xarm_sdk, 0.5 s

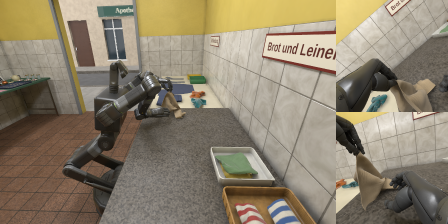R 412 81 56, 49 71 -51, 86 -31 41, 44, tips 15 17 124, 21 76 125, 4 76 125, -12 77 122, -28 79 109. L 466 180 203, 48 -13 -87, -83 24 -50, 0, tips 15 -42 125, 22 -51 126, 6 -47 126, -12 -47 122, -28 -48 109. Base. Camera 421 -1137 604, 1 91 -41, 100 -3 -3
right.set_servo_cartesian([412.5, 81.5, 56.4, 141.3, -49.5, 101.8])
right.set_gripper_position(390)
right.move_thumb(14.7, 17.3, 124.2)
right.move_index(20.9, 76.3, 125.3)
right.move_middle(4.1, 76.5, 125.4)
right.move_ring(-12.5, 76.6, 121.5)
right.move_little(-27.6, 78.8, 108.9)
left.set_servo_cartesian([465.7, 179.9, 203.2, -150.1, 0.2, -105.8])
left.set_gripper_position(0)
left.move_thumb(15.3, -41.5, 124.7)
left.move_index(22.3, -50.9, 125.9)
left.move_middle(6.0, -47.4, 125.7)
left.move_ring(-12.4, -46.7, 121.5)
left.move_little(-28.0, -48.5, 109.3)
base.move(0.0, 0.0, 0.0)

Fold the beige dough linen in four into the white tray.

right.set_servo_cartesian([401.7, 76.2, 57.1, 142.5, -49.8, 104.2])
right.set_gripper_position(391)
right.move_thumb(14.8, 17.1, 124.2)
right.move_little(-27.5, 78.9, 108.9)
left.set_servo_cartesian([460.7, 170.4, 203.9, -150.0, -0.1, -101.9])
left.set_gripper_position(4)
left.move_thumb(20.0, -77.3, 105.0)
left.move_index(18.4, -28.8, 115.1)
left.move_middle(5.6, -37.6, 119.4)
left.move_little(-27.9, -49.2, 109.3)
base.move(0.0, 0.1, 0.0)
